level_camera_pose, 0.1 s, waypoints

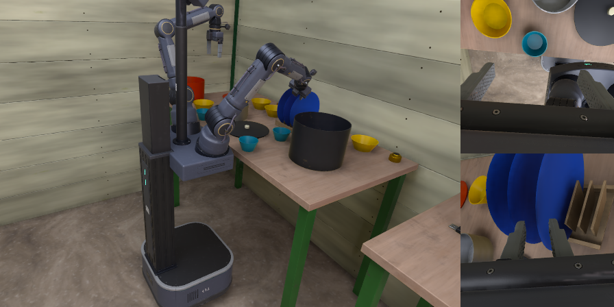R 399 450 1675, 16 64 75, 74 42 -52, 30. L -75 289 1872, 0 100 0, 54 0 -84, 110. Base. Camera 681, 3 44 90, 100 -6 0
R600612669516564575574542448030 L481572718500600500554500416110 B500500500

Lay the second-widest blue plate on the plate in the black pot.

R601615671516565575574542448030
